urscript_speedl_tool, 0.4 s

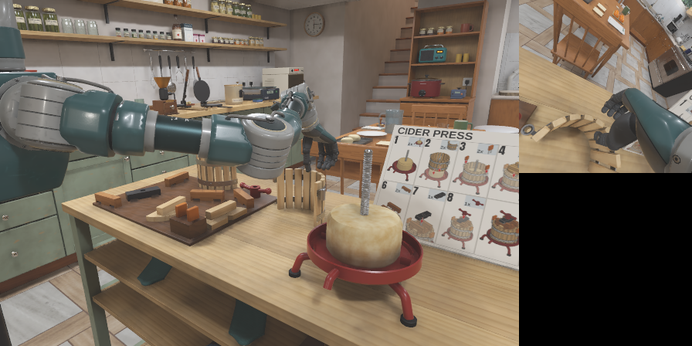R 158 268 975, -5 100 -3, 77 6 64, 39, tips 15 20 125, 21 73 126, 4 74 125, -12 74 122, -27 76 109. Base. Camera 414, -1 28 96, 100 3 0

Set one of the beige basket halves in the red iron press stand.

speedl(in_tool([0.001, 0.006, 0.073, -0.02, 0.00, -0.01]), a=5)
rq_move(151)
set_thumb([0.000, 0.000, 0.000])
set_index([0.000, 0.000, 0.000])
set_middle([0.000, 0.000, 0.000])
set_ring([0.000, 0.000, 0.000])
set_little([0.000, 0.000, 0.000])
set_base([0.000, 0.000, 0.000])
